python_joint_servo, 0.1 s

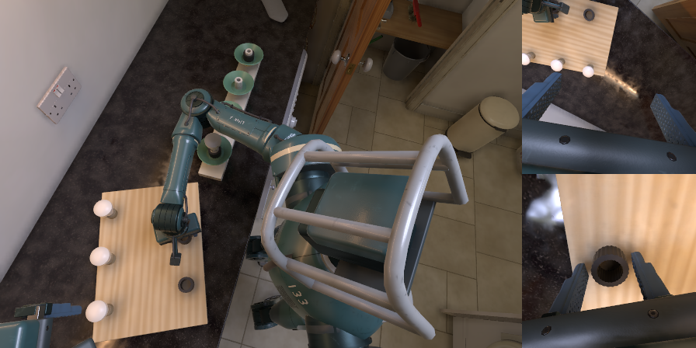R joints 78 42 -88 120 -101 88 -26, 375 -131 30, 1 2 -100, 97 23 1, 54. L joints 152 5 -135 50 -24 110 -148, 447 102 476, 0 0 -100, 0 100 0, 110. Torso joints 420. Base. Camera 227 49 903, -11 -38 -92, -99 12 7
right.servo_j([1.367, 0.738, -1.538, 2.090, -1.760, 1.537, -0.447])
right.gripper.move(0.054)
left.servo_j([2.651, 0.081, -2.349, 0.876, -0.423, 1.925, -2.586])
left.gripper.move(0.110)
torso.move(0.420)
base.move(0.000, 0.000, 0.000)

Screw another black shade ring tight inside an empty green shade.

right.gripper.move(0.036)
